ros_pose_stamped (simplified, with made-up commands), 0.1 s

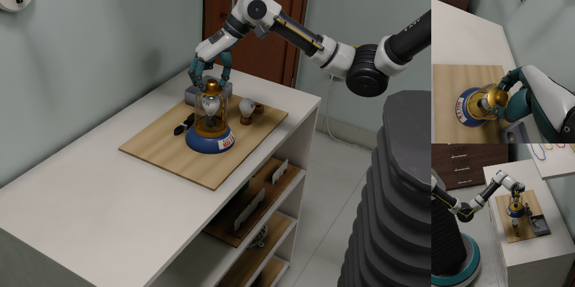R 528 -312 182, 0 -1 -100, 88 48 -1, 38, tips 15 20 124, 24 73 125, 6 73 125, -10 40 65, -22 39 59. Base. Camera 326 796 803, 13 -80 -58, -98 -19 3
pose: {position: {x: 0.5278, y: -0.3117, z: 0.1818}, orientation: {x: 0.512, y: 0.859, z: -0.006, w: 0.002}}
gripper: {position: 0.0377}
thumb: {thumb_x: 0.0146, thumb_y: 0.0203, thumb_z: 0.1242}
index: {index_x: 0.0238, index_y: 0.0726, index_z: 0.1253}
middle: {middle_x: 0.0063, middle_y: 0.0734, middle_z: 0.1252}
ring: {ring_x: -0.0096, ring_y: 0.0404, ring_z: 0.0654}
little: {little_x: -0.0215, little_y: 0.0388, little_z: 0.0594}
base: {forward: 0.0000, left: 0.0000, turn_left: 0.000}

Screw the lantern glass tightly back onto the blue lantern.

pose: {position: {x: 0.5285, y: -0.3128, z: 0.1821}, orientation: {x: 0.284, y: 0.959, z: -0.001, w: 0.001}}
gripper: {position: 0.0379}
thumb: {thumb_x: 0.0142, thumb_y: 0.0202, thumb_z: 0.1242}
index: {index_x: 0.0238, index_y: 0.0727, index_z: 0.1253}
middle: {middle_x: 0.0063, middle_y: 0.0733, middle_z: 0.1252}
ring: {ring_x: -0.0096, ring_y: 0.0404, ring_z: 0.0658}
little: {little_x: -0.0215, little_y: 0.0386, little_z: 0.0596}
